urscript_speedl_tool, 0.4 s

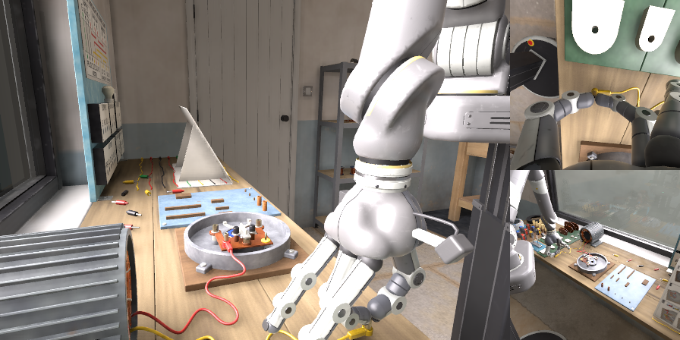R 145 270 347, 0 100 0, -92 0 -39, 1, tips 0 -14 158, 30 120 161, 0 10 160, -30 120 161. Base. Camera 286, 0 22 98, 100 0 0

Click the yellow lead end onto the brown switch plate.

speedl(in_tool([-0.067, 0.016, -0.049, -0.01, 0.01, -0.34]), a=5)
rq_move(255)
set_thumb([0.000, 0.004, -0.001])
set_index([0.000, -0.022, 0.017])
set_middle([0.000, 0.000, 0.000])
set_ring([0.000, -0.024, 0.015])
set_base([0.000, 0.000, 0.000])
